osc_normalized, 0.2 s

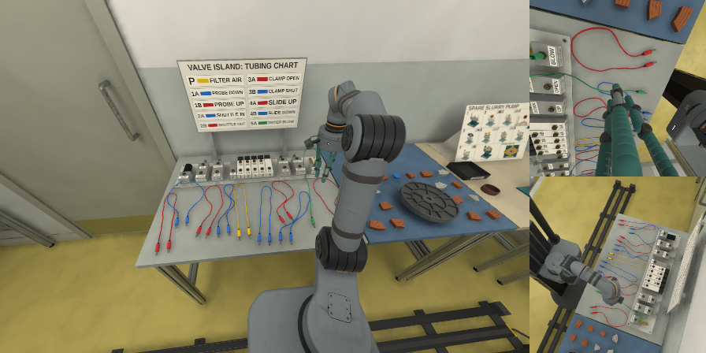R 511 -113 142, -7 0 -100, -59 -80 4, 28. Base. Head -5 44. Camera 21 161 631, 72 -6 -69, -9 -100 0

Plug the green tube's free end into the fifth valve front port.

[-0.107, 0.049, -0.059, 0.034, 0.220, -0.038, 0.57, 0.000, 0.000, 0.000, 0.000, 0.000]
